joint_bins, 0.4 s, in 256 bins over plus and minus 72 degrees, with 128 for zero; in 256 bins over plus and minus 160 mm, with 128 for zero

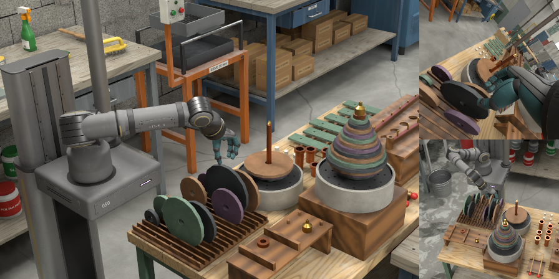R joints 46 65 96 99 -41 62 -41, 437 197 198, -1 0 -100, 0 100 0, 30, tips 13 18 105, 18 61 105, 3 61 105. Torso joints 579. Base. Camera 1501 -949 1089, -62 63 -47, 73 68 -4

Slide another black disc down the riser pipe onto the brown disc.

128 128 128 128 128 128 128 97 128 128 128 128 128 128 128 128 128 128 128 128 128
